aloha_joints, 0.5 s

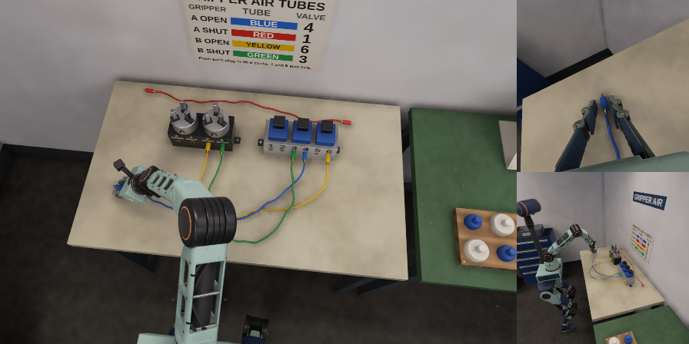R joints 8 49 38 107 36 13 84, 516 348 24, 15 63 -76, 97 -23 0, 27. Torso joints 355. Base. Camera 141 -130 1186, 38 3 -92, 11 -99 1
[0.142, 0.849, 0.662, 1.867, 0.621, 0.225, 1.466, 0.20, 0.355, 0.000, 0.000, 0.000]

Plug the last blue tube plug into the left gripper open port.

[0.134, 0.849, 0.656, 1.866, 0.622, 0.220, 1.471, 0.07, 0.355, 0.000, 0.000, 0.000]
